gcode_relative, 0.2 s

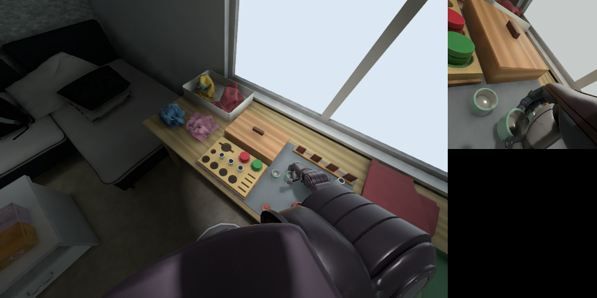R 268 -437 823, 0 0 -100, 89 -46 0, 36, tips 13 14 104, 20 62 105, 5 62 105, -8 34 50, -18 33 46. Base. Head -21 57. Camera 114 -28 1510, 51 -19 -84, -35 -94 0

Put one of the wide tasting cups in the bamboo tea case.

G91 G1 X13.3 Y39.9 Z13.2 A-0.1 B0.0 C4.2 S21.0
